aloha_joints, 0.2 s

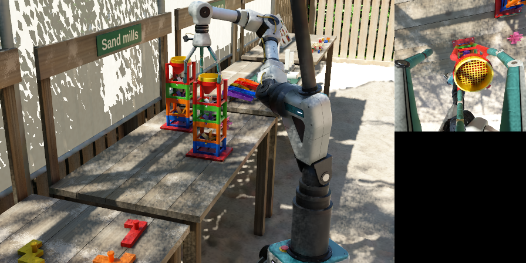R joints 54 137 -24 107 -49 102 -8, 287 -466 362, -1 0 -100, -100 -7 1, 154, tips 0 -83 199, 72 40 200, -73 41 200. Torso joints 172. Base. Camera 1251 1480 903, -41 -85 -34, -90 44 0
[0.946, 2.386, -0.410, 1.868, -0.858, 1.778, -0.147, 0.88, 0.000, -0.083, 0.199, 0.072, 0.040, 0.200, -0.073, 0.041, 0.200, 0.172, 0.000, 0.000, 0.000]

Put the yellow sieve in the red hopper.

[0.951, 2.387, -0.408, 1.867, -0.855, 1.779, -0.148, 0.88, 0.000, -0.084, 0.199, 0.072, 0.041, 0.200, -0.072, 0.041, 0.200, 0.172, 0.000, 0.000, 0.000]
